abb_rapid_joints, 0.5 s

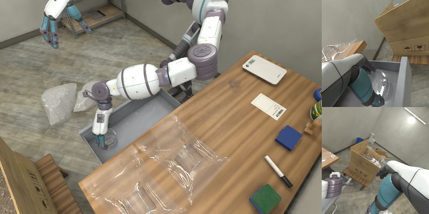R joints 141 18 -78 82 -111 92 -119, 853 67 1142, 0 0 -100, 100 0 0, 119, tips 21 -14 152, 30 130 154, 6 130 155. L joints -55 144 75 77 55 -74 94, 950 289 735, -1 0 -100, -72 -70 1, 86, tips 21 -8 154, 29 -115 157, 5 -114 154. Torso joints 281. Camera 1011 771 1544, -39 -43 -81, -75 67 1
T_ROB_R: MoveAbsJ [141.5,18.0,-78.0,81.9,-111.0,91.8,-118.6], vmax, fine, tool0;
T_ROB_R: g_MoveTo 119.0;
T_ROB_R: Set_thumb [21.3,-13.6,151.9];
T_ROB_R: Set_index [30.0,129.6,153.6];
T_ROB_R: Set_middle [5.7,130.3,154.5];
T_ROB_L: MoveAbsJ [-54.5,143.5,74.6,76.5,55.3,-74.3,94.5], vmax, fine, tool0;
T_ROB_L: g_MoveTo 86.1;
T_ROB_L: Set_thumb [21.1,-7.9,153.7];
T_ROB_L: Set_index [29.4,-114.6,156.7];
T_ROB_L: Set_middle [5.3,-114.2,154.2];
Set_torso [280.9];

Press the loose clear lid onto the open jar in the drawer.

T_ROB_R: MoveAbsJ [141.2,17.8,-78.2,81.3,-111.1,91.5,-118.9], vmax, fine, tool0;
T_ROB_R: Set_index [30.0,129.5,153.6];
T_ROB_R: Set_middle [5.7,130.2,154.5];
T_ROB_L: MoveAbsJ [-57.1,144.4,75.0,74.6,54.0,-72.8,94.7], vmax, fine, tool0;
T_ROB_L: g_MoveTo 71.3;
T_ROB_L: Set_thumb [22.8,-45.1,149.5];
T_ROB_L: Set_index [28.8,-96.1,157.8];
T_ROB_L: Set_middle [6.3,-95.2,152.3];
